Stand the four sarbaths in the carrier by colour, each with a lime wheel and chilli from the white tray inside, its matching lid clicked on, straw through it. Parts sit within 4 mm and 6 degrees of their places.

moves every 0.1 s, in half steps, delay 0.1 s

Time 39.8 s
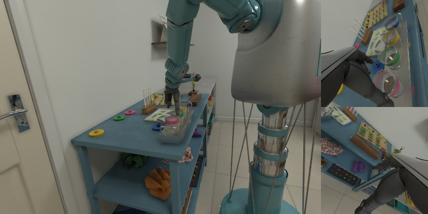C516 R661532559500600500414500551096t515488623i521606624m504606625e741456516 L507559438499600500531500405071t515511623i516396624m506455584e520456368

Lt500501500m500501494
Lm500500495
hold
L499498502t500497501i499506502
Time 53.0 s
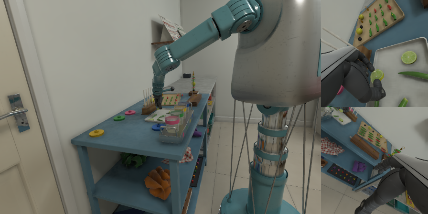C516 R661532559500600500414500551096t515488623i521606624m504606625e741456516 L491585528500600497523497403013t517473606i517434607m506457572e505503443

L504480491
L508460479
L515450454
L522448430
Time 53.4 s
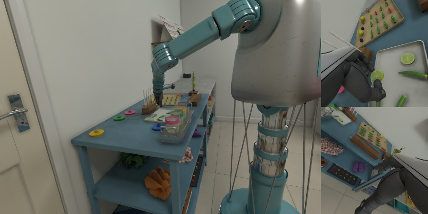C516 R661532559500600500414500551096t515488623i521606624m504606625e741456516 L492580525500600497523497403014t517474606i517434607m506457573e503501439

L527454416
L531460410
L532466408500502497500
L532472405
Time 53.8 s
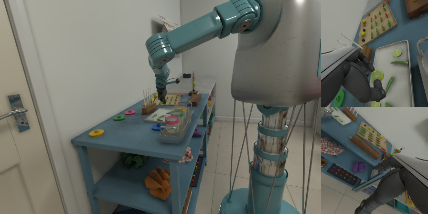C516 R661532559500600500414500551096t515488623i521606624m504606625e741456516 L499569505500600497523498403014t517474606i517434607m506457573e498492415

L531474402
L531476402
L533478404
L533480404
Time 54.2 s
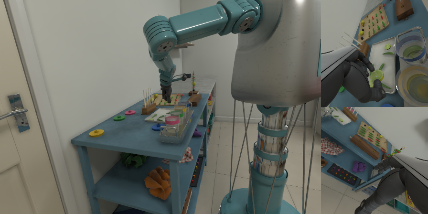C516 R661532559500600500414500551096t515488623i521606624m504606625e741456516 L505563484500600498522498403014t517474606i517434607m506457573e499481398

L533486404
L532492405
L527504419
L521516434
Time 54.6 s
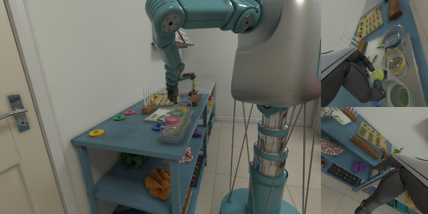C516 R661532559500600500414500551096t515488623i521606624m504606625e741456516 L511561466500600497522497402014t517474606i517434607m506457573e503471388

L514526459
L508526479
L503518492
hold
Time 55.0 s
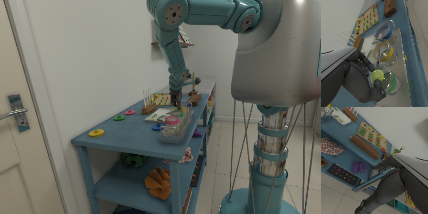C516 R661532559500600500414500551096t515488623i521606624m504606625e741456516 L514566459501600497522497402014t517474606i517434607m506457573e505467385

hold
hold
hold
hold
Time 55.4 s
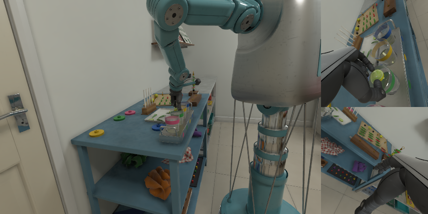C516 R661532559500600500414500551096t515488623i521606624m504606625e741456516 L514566459501600497522497402014t517474606i517434607m506457573e505468385

L500498500
Lt500501500i500499500m500500501
L500498500t499504501i499495501
L500494500t499506500i499492500m500500502
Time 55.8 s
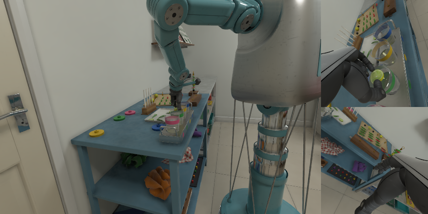C516 R661532559500600500414500551096t515488623i521606624m504606625e741456516 L514566459501600497522497402014t517475606i517433607m506457573e505468385

L500480500m500500501
L500466500t500503500
L498460499
L500466500e511480484
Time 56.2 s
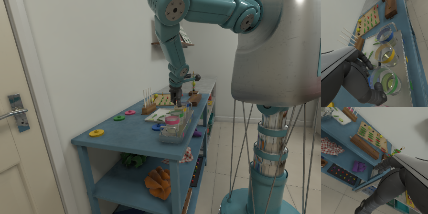C516 R661532559500600500414500551096t515488623i521606624m504606625e741456516 L514560458501600497522497402024t516480606i516426607m506457574e506463383

L500480500
hold
hold
hold
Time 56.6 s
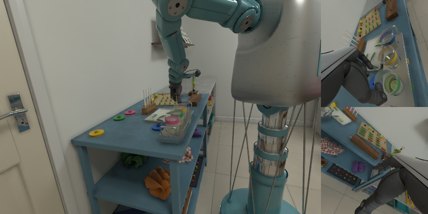C516 R661532559500600500414500551096t515488623i521606624m504606625e741456516 L514557458501600497522497402024t516480606i516426607m506457574e507462381

L494488513
L486476527
L479466537
L476462542
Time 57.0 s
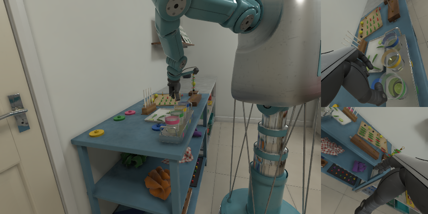C516 R661532559500600500414500551096t515488623i521606624m504606625e741456516 L512554462501600497522497402024t516480606i516426607m506457574e507462382

L478466538
L485474529
L492486514
hold
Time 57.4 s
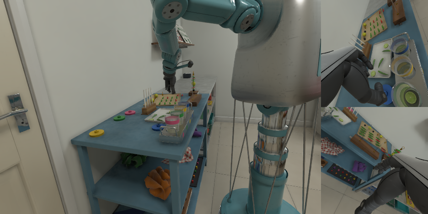C516 R661532559500600500414500551096t515488623i521606624m504606625e741456516 L508547469501600497522497402024t516480606i516426607m506457574e505462384

hold
hold
B498504497
B492514487
B485528474
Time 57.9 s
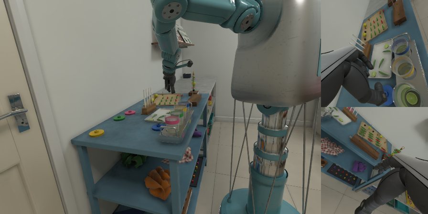C516 R661532558500600500414500552096t515488623i521606624m504606625e741456515 L508547469501600497522497402024t516480606i516426607m506457574e505462384

B479539464
B476545460
B477544461
L499500502 B481536467
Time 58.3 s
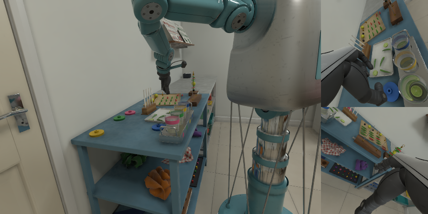C516 R663531539500600500420500560096t515488623i521606624m504606625e738456488 L501547466500600497512497401024t516480606i516426607m506457574e490462382

B488524478
B495509491
hold
hold
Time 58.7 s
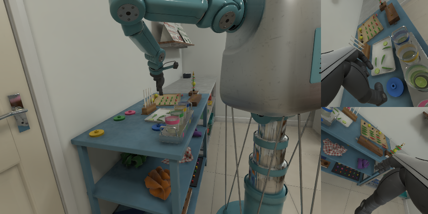C516 R662531525500600500425500566096t515488623i521606624m504606625e733456469 L495547464500600497505497400024t516480606i516426607m506457574e478462381

hold
hold
hold
hold
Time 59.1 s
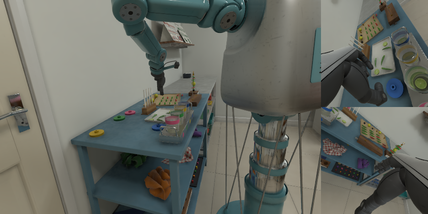C516 R663532526500600500424500565096t515488623i521606624m504606625e734456470 L496547465500600497505497400024t516480606i516426607m506457574e479462381

L502500501
hold
hold
R500504500 L500504500
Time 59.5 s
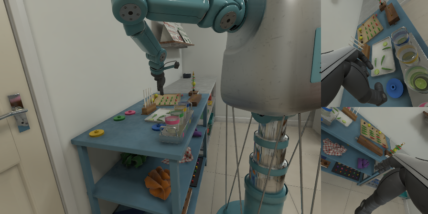C516 R663532526500600500424500565096t515488623i521606624m504606625e734456470 L496547465500600497505497400024t516480606i516426607m506457574e479462381

R500514500e498506503 L500514500e499508504
R500528500e495516507 L500528500e500518507
R499542502e494524508 L500542500e498528510
R499548502e493528510 L499548502e496534512
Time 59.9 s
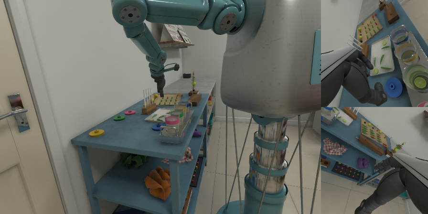C516 R663535526500600500424500565096t515488623i521606624m504606625e734457471 L496551464500600497505497400024t516480606i516426607m506457574e479464382

R500546500e494528508 L500546500e498532510
R500540500e494526505 L500540500e499530509
R500542500e494528505 L500540500e499532509
R502542501498500499500e494528505 L500542500e499532509
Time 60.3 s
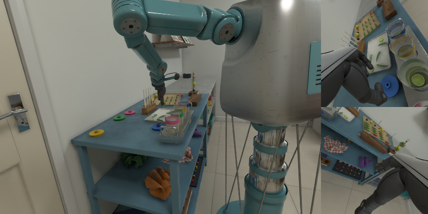C516 R662546526500600500424500565096t515488623i521606624m504606625e732465473 L496562465500600497505497400024t516480606i516426607m506457574e478473385

R502540501e494524505 L500540500e499530509
R500538500e494522505 L500538500498500499500e499530509
R500540500e494524505 L500538500e499530509
R498538499e492524504 L500540500e500530507
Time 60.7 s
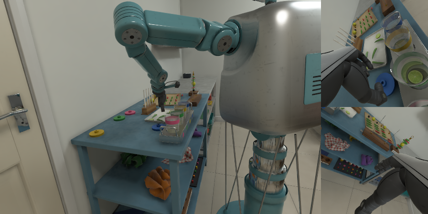C516 R663554526501600499424501565096t515488623i521606624m504606625e731469474 L496569465500600496505496400024t516480606i516426607m506457574e478478386

R500540500e491522503 L500540500e500530507
R500536500502500501500e488516504 L500536500e503526507
R500526497e486504502 L501524498502500501500e504516505
Re490496500 Le503504502
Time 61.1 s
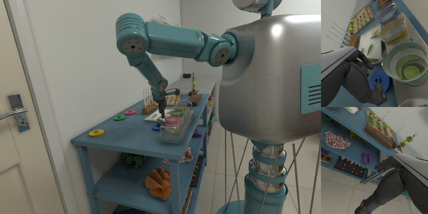C516 R662563526500600500424500565096t515488623i521606624m504606625e728474475 L496578465500600496505496400024t516480606i516426607m506457574e478485388

hold
hold
hold
hold
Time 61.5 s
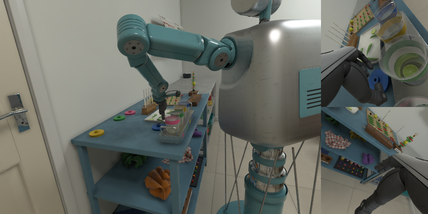C516 R663563526500600500424500565096t515488623i521606624m504606625e727473475 L496579464500600497505497400024t516480606i516426607m506457574e478485388

R499478504 L506506523500508500500
R498452506 L510508548500518500500
R497428508e481446472 L511510564500528500500
R498412506e499476448 L513510572500534500500
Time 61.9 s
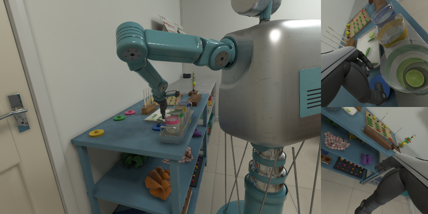C516 R662554527500600500424500565096t515488623i521606624m504606625e724465472 L498580473500600497493497400024t516480606i516426607m506457574e475492393

R500402497e511498435 L516508575500536500500
R501400488 L517508570500536500500
R504400481 L515508566502536501500
R507402476 L513510565502536501500
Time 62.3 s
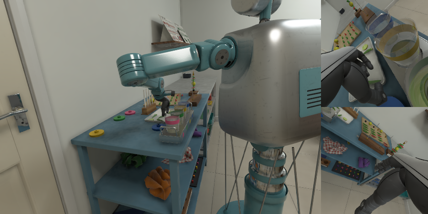C516 R663533525500600500424500565096t515488623i521606624m504606625e726465458 L501582488499600497467497406024t516480606i516426607m506457574e474515400

R511408471 L514508564502536501500
R510416468 L514508564500538500500
R509434472e496502461 L513508562502538501500
R508456479e495498472 L513508562502536501500
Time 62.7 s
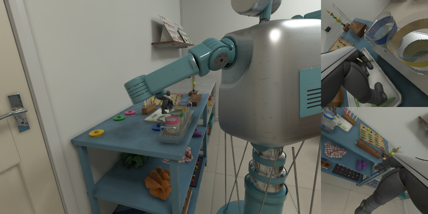C516 R665516519500600501424500565096t515488623i521606624m504606625e727466448 L504584500499600497446497416024t516480606i516426607m506457574e476529411

R505478489 L514510564499534502500
L515508566499536502500
L514508568502536501500
L512510570502536501500
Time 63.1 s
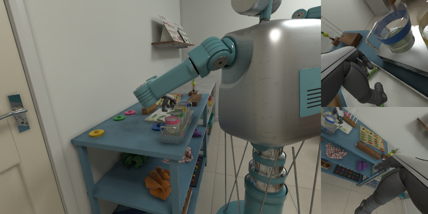C516 R665512517500600500424500565096t515488623i521606624m504606625e726466444 L507585514498600497425497434024t516480606i516426607m506457574e481537429

L516510572502534501500
R500500500500498500500 L516510575502534501500
L513508565502528501500
R500500500500500500500 L510506548500518500500
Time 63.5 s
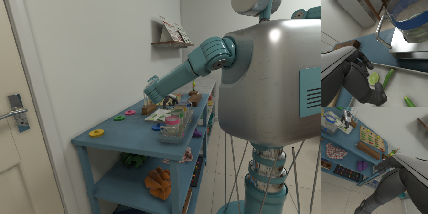C516 R665512517500600500424500565096t515488623i521606624m504606625e726466445 L510588530498600498411497455024t516480606i516426607m506457574e490539450

L504504525499510502500
hold
hold
L498500499
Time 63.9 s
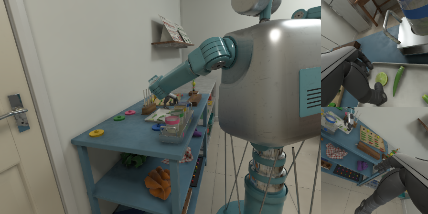C516 R665512517500600500424500565096t515488623i521606624m504606625e726466445 L511588534497600498408497461024t516480606i516426607m506457574e496536459

L498504499
L500518500503498500500
L500534500
L500534500
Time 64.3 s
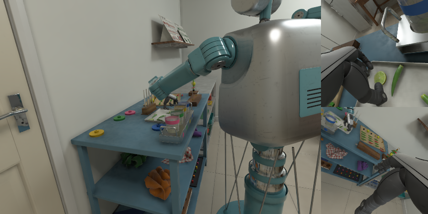C516 R665512517500600500424500565096t515488623i521606624m504606625e726466445 L511592534497600499408497460024t516480606i516426607m506457574e496538459

L500526500
L500514500
hold
Li500500501
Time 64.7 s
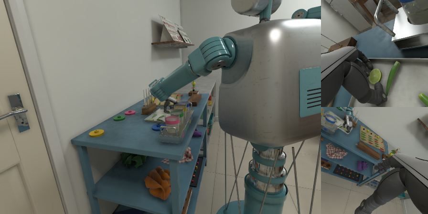C516 R665512517500600500424500565096t515488623i521606624m504606625e726466445 L511595534498600500408498460023t517480606i517426607m506457574e497539459

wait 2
Lt500499500
Lt500498500i500502500m500500499
Lt500496499i500504499m500500497
Lt500494499i501506499
Lt500494499i501506499m500500497
Lt500495499m500500497
Li500504499m500500497
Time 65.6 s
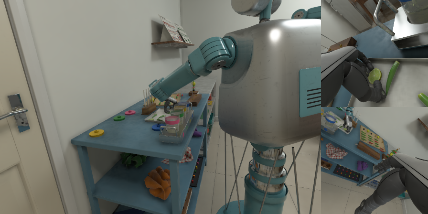C516 R665512517500600500424500565096t515488623i521606624m504606625e726466445 L511595534497600499408497460015t517475606i517432606m506457571e497539459

Lt500497500i500503500m500500497
Lt501498500m500500497
Li500501501m500500497
hold
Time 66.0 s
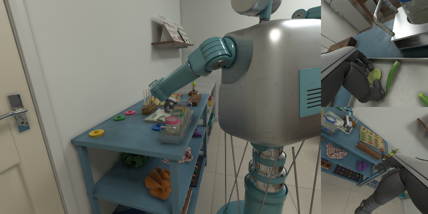C516 R665512517500600500424500565096t515488623i521606624m504606625e726466445 L511595534497600499408497460013t517473606i517433606m506457567e497539459

Lt500499500m500499500
L500498500m500500502
L500492500m500500503
L499480502m500500503
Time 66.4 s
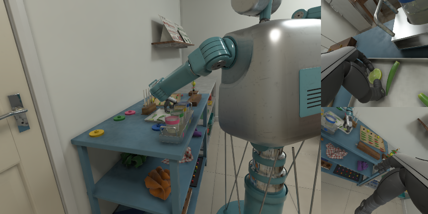C516 R665512517500600500424500565096t515488623i521606624m504606625e726466445 L511595534497600499408497460013t517473606i517433607m506456567e497539459

L500472500i500501500m500500503
L500464500m500500503
L498460499
L500468500m500500502
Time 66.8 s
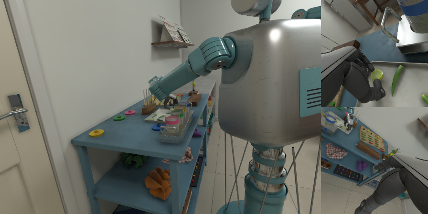C516 R665512517500600500424500565096t515488623i521606624m504606625e726466445 L511587534497600500408497460012t517472606i517433607m506457571e495537458

L500486500
hold
Lm500500501
hold
L502486497500498500500
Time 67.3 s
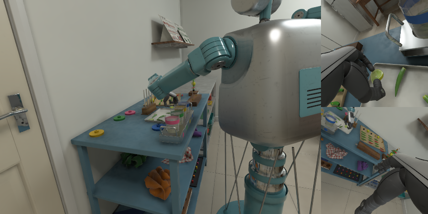C516 R665512517500600500424500565096t515488623i521606624m504606625e726466445 L511585534497600499408497460012t517472606i517433607m506457572e495536458

L503466492500496500500e481488489
L503448478500492500500
L508434457498490499500
L510434436498488499500
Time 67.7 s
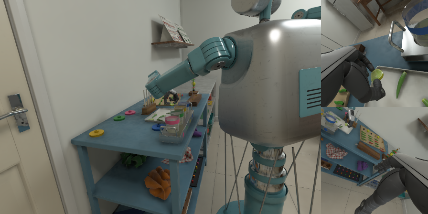C516 R665512517500600500424500565096t515488623i521606624m504606625e726466445 L512579532497600499410497457012t517472606i517433607m506457573e491535455

L515446423498486499500t500501500
L516456414498484499500
L517464409498484499500
L517472405498484499500
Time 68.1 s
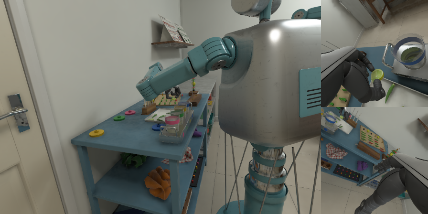C516 R665512517500600500424500565096t515488623i521606624m504606625e726466445 L515565514497600499415497447013t517473606i517433607m506457573e480532435

L517476405498484499500
L517482405498484499500
L519490403500486497500
L516502414500488497500
